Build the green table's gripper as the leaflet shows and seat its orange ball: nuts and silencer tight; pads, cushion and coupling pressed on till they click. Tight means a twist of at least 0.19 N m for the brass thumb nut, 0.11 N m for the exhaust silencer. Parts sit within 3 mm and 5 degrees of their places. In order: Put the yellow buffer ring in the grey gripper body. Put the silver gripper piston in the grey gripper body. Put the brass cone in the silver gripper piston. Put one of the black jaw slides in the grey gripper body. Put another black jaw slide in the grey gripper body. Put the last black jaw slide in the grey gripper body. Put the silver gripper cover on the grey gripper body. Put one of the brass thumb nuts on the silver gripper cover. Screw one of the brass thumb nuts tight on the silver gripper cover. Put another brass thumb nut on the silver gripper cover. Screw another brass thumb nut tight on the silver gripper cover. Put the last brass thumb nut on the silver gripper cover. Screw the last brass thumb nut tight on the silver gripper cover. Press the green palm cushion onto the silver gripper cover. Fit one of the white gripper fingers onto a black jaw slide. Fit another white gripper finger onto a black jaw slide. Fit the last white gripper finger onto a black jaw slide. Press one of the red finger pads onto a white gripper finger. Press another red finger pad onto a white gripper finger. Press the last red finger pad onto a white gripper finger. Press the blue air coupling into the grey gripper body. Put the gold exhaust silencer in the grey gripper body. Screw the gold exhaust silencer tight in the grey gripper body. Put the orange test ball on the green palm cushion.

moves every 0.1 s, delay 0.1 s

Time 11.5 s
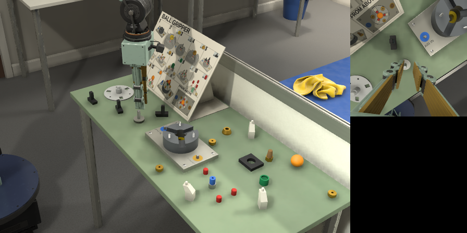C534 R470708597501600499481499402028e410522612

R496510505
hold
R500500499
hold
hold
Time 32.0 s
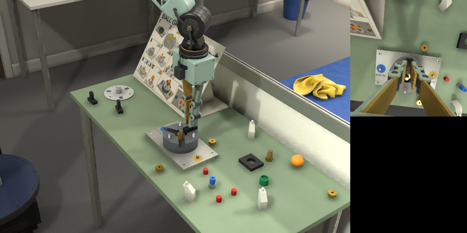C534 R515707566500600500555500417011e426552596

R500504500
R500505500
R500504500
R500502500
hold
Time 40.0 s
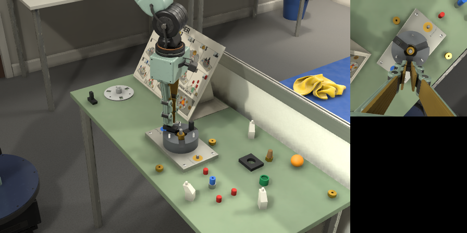C534 R497705565500600500456500410011e417539595

R500505500
R500505500
R500505500
R500504500
R500505500
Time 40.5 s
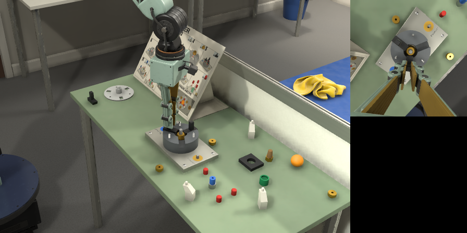C534 R497708565499600500456500410011e418541594

R500505500
hold
hold
R499501500500500500510
R499501500500500500508
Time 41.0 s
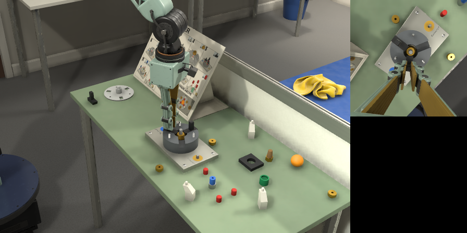C534 R497710565500600500456500410011e419541594

hold
R500501500
hold
hold
R500490500
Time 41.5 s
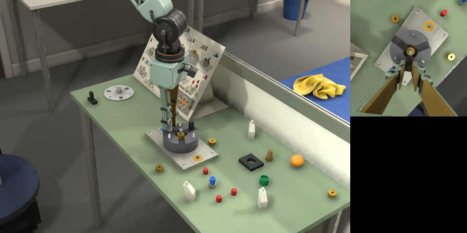C534 R497710565500600500456500410019e419542594

R499480501500500500508
R495471504
R490472509500501500500
R477478521500503500500
R465486531500505501500
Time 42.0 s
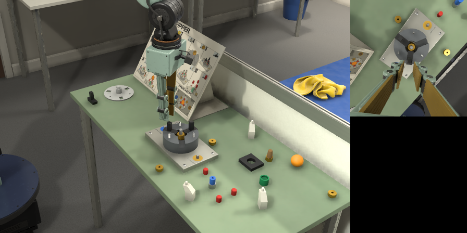C534 R494699568501600500455500411027e414534596

R457493538500507501500
R455497540501508501500
R454500541501508502500
R454502541501509502500
R454504542501510502500
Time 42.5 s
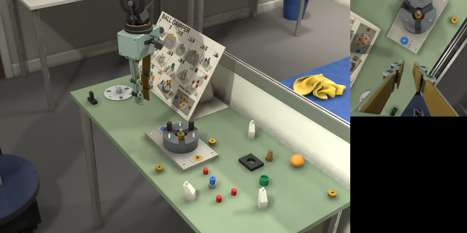C534 R471696587502600499443500418027e404517607

R453505541501510502500
R454506541502510502500
R454506540502510502500
R454507540502509503500
R454508541501509503500
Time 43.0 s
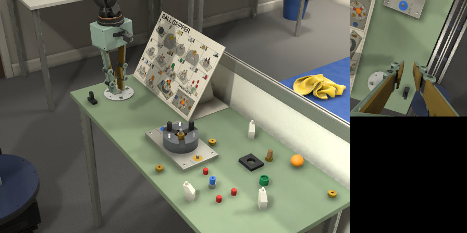C534 R447699609502600499429501430027e398507619

R455511540501508502500
R456513539501507502500
R461516534502506502500
R468518528502505502500
R479519518
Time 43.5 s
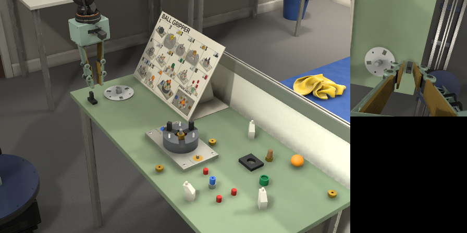C534 R425705628502600499420501440027e397505631

R489519509501501502500
R496512503
hold
hold
R500500500500500500500
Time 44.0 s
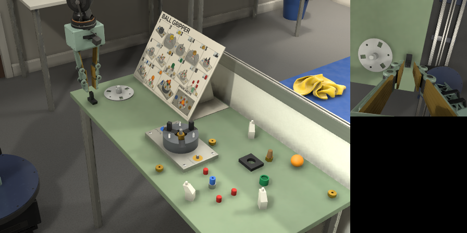C534 R420711632500600500419500441027e402510634

hold
R500500500
hold
hold
R500509500
R500519500
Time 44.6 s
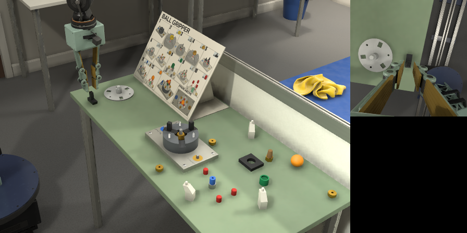C534 R420711632500600500419500441027e402510634

R501523500
R500518500
R499510500
hold
hold
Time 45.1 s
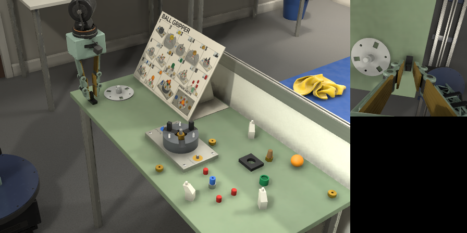C534 R420720632500600500419500441027e410518633

R500499500500500500473
hold
hold
hold
hold
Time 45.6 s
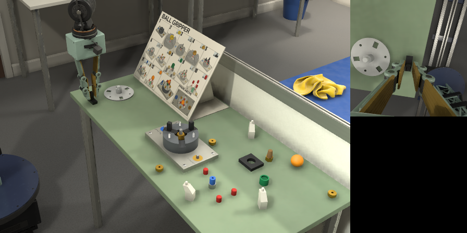C534 R420720632500600500419500441017e410518633

hold
hold
hold
R502490499500498500500
R504480496500496500500
R512471488500490500500
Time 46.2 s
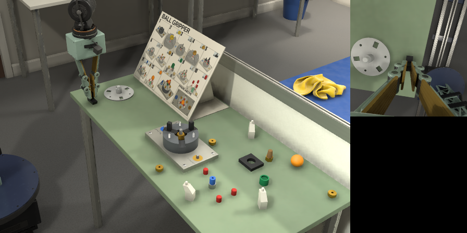C534 R421718632500600500420500440011e407514633

R523470478500484500500
R533472468500477501500
R540476462500472500500
R542481459499468499500
R542484460499466499500
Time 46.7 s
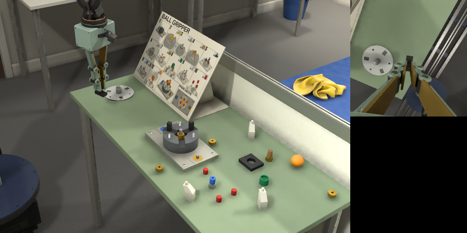C534 R433705620499600501444500417011e399507625

R540486461498465498500
R539488462498465498500
R537489464498465498500
R536491465499465498500
R535492466499465498500
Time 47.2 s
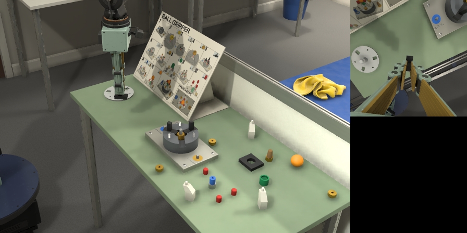C534 R454697600499600501504501400011e399510614

R535492466499465498500
R536492466498465498500
R536493465498466499500
R537494464499466498500
R538496464499466498500
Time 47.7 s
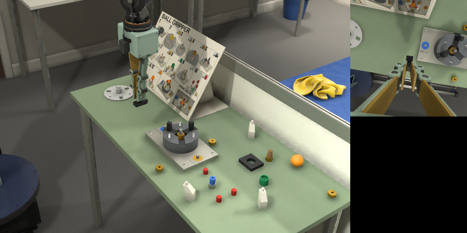C534 R473692582498600501563502422011e403517605

R541497462499465498500
R542499460499465498500
R544504458499467498500
R543511458499470497500
R537521465499475497500
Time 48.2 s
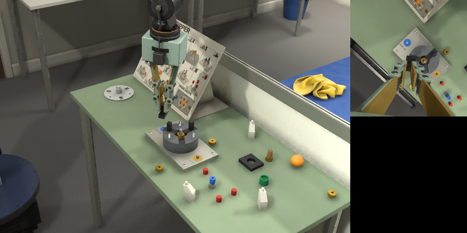C534 R494691561498600501597503475011e412531594

R528528474498480497500
R516529485498488497500
R507523494498494497500
R502513499
hold
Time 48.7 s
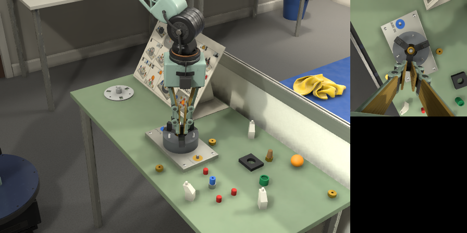C534 R507704549499600501600501506011e420549586

hold
hold
R500501500
R500502500
R500504500
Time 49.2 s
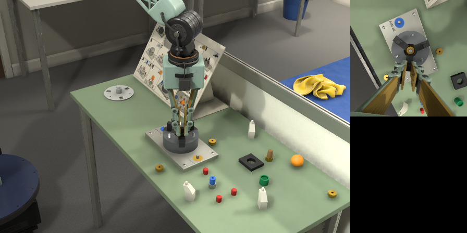C534 R507705550500600500600500506011e420549586

R500504500
R500505500
R500505500
R500505500
R500504501
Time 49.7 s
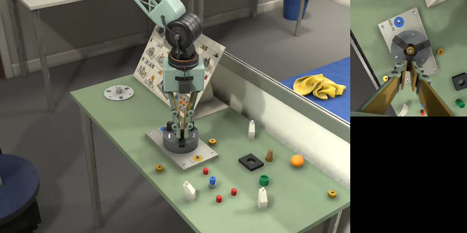C534 R507707549500600500600500506011e421550586

R500504501
R500505500
R500504500
R500502500
hold
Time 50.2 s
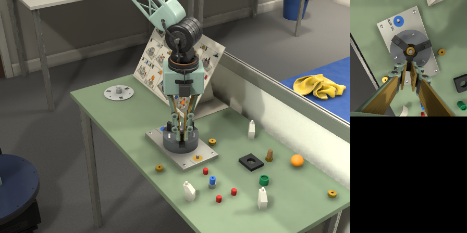C534 R507710550500600500600500506011e422552586

hold
R500501500500500500510
R500501500500500500508
hold
hold
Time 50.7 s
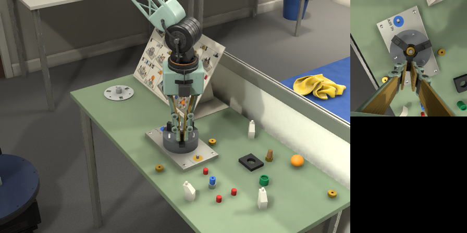C534 R507710550500600500600500506013e422552586

hold
hold
R500490500
R500479501500500500521
R497467505500501500500
R492466512500504501500
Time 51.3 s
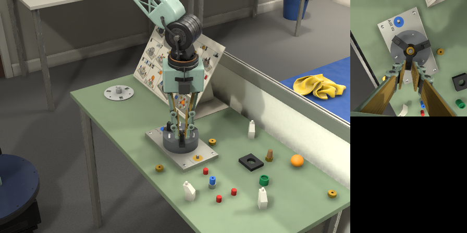C534 R507706550501600500600499506020e420549586

R483471527500508501500
R475480541500512501500
R469489550500515501500
R467495553501518501500
R466500554501520502500
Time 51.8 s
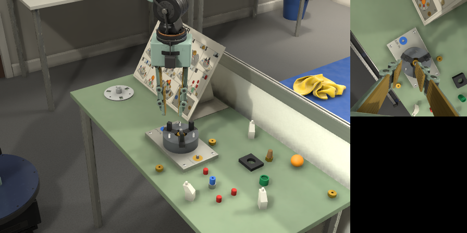C534 R497693565502600499599498489040e412531597

R466503554501522502500
R466505554501523502500
R466506553502523502500
R467507553502524502500
R467508553502524502500
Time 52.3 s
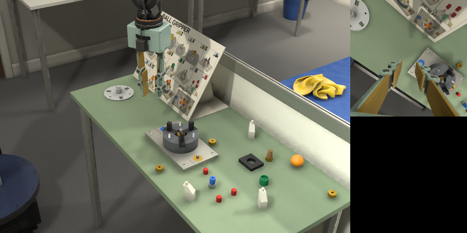C534 R479695594502600498587498451040e406518613

R466509553502524502500
R467510553502523502500
R467510554502522501500
R467513554502521501500
R467515552502520502500
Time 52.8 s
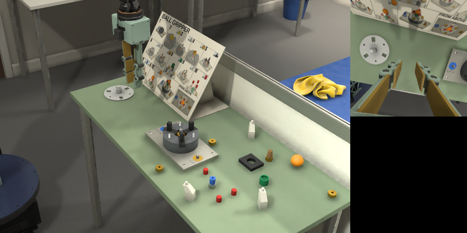C534 R462699621501600499559498419040e403511629

R469517550502518502500
R473520544502514501500
R477522536501510501500
R486523523501506501500
R493521512502504502500
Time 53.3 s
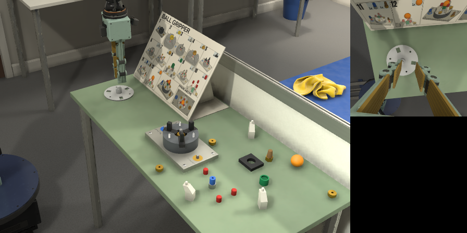C534 R447708645501600498533498406040e405513646

R498513503
hold
hold
R500500500
R500502500
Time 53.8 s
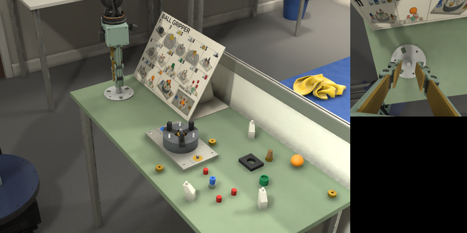C534 R445714648500600500530500404040e409517647

R500509500
R500517500
R500520500
R500516500
R500509500500500499500
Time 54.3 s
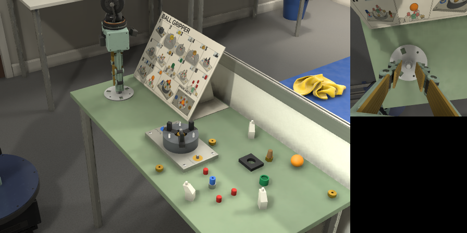C534 R445720648499600500530500405040e413522647

hold
hold
R500500501500500500472
hold
R500500500
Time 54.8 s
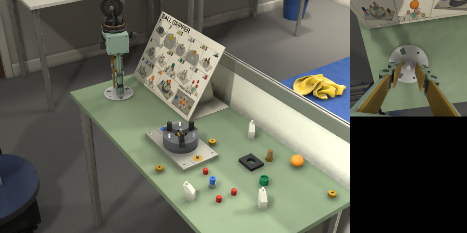C534 R445722648500600500530500405040e415523647

hold
hold
hold
hold
hold
R501491500
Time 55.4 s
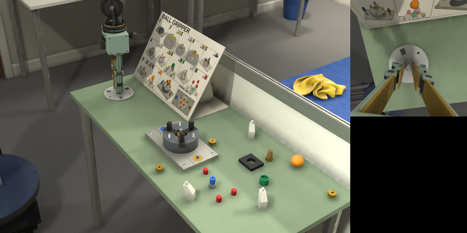C534 R445722648500600500530500405023e415523647

R502480498
R505467492500501500500
R511461483500502500500
R520462471500503500500
R527468460500503501500
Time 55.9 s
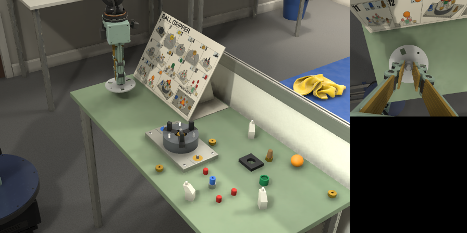C534 R448708644501600500528500404023e407514645

R532478453500503501500
R535483450499504500500
R535488449499505499500
R535491449498505498500
R535494449498504498500
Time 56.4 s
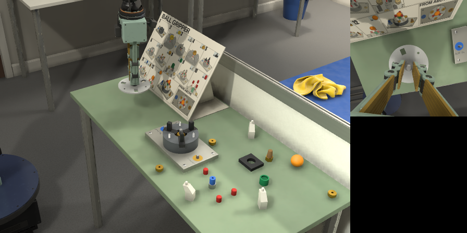C534 R465698619498600502521502402023e404512628

R536495449498504498500
R536496448498505499500
R536497447498505499500
R535499448498504498500
R535500448498504498500
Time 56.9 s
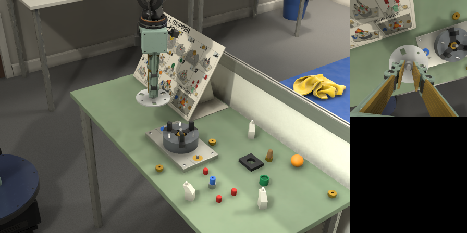C534 R484695592498600501513502401023e409521613

R536501448498504498500
R535502450498503498500
R532504454498503498500
R527506460
R520509471
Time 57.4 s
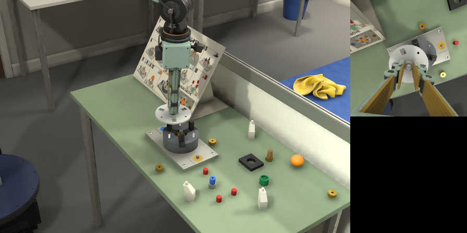C534 R501695567498600501507501400023e416535598

R513510482498501497500
R507507492
hold
hold
hold
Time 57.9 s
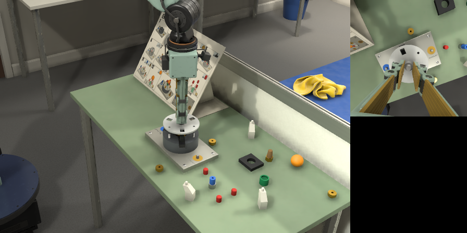C534 R506699560500600500506500400023e419542593

R500500500
R500502499
R500504500
R500506500
R500505500
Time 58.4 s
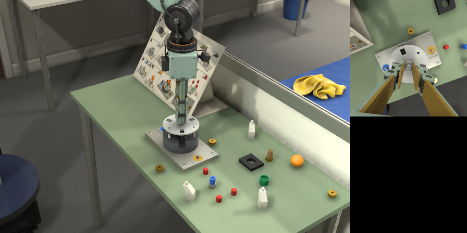C534 R506700560500600500506500400023e419542593

R500505500
R500505500
R500505500
R500505500
R500505500
